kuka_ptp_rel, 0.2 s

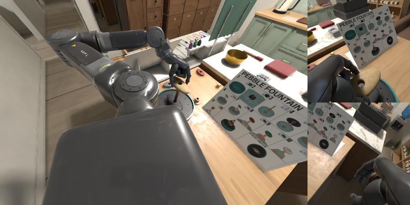R joints 93 89 -74 129 -85 68 -155, 349 -299 304, -4 13 -99, 94 33 0, 30, tips 15 24 124, 24 69 125, 6 70 125, -10 40 66, -22 40 60. L joints 89 129 -89 134 118 -53 1, 219 371 245, -3 -47 -88, -100 8 0, 33, tips 14 -14 124, 15 -79 125, 6 -45 63, -10 -42 56, -22 -42 51. Torso joints 384. Base. Head 75 56. Camera 7 69 603, 15 53 -83, 96 -26 0

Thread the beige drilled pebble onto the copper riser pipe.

L: PTP_REL {A1 -1.72, A2 -0.59, A3 -0.92, A4 0.64, A5 -2.61, A6 2.08, A7 2.50}
L: GRIP(18.2)
